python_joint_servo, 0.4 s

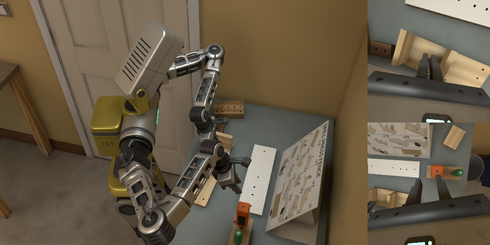R joints 124 68 -104 130 -91 84 62, 398 -250 318, 42 0 -91, 0 -100 0, 31. L joints 95 25 -108 132 -114 88 96, 334 82 153, 34 11 -93, -21 -96 -19, 6. Torso joints 470. Base. Camera 302 -1019 1445, -6 69 -73, 100 4 -5
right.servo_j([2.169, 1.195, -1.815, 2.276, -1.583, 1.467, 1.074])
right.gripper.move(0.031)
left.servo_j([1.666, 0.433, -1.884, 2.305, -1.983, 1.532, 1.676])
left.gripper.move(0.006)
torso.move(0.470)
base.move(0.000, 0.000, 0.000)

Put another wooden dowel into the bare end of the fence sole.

right.servo_j([2.167, 1.196, -1.815, 2.278, -1.585, 1.465, 1.074])
left.servo_j([1.600, 0.115, -1.824, 2.168, -1.987, 1.553, 1.780])
left.gripper.move(0.000)
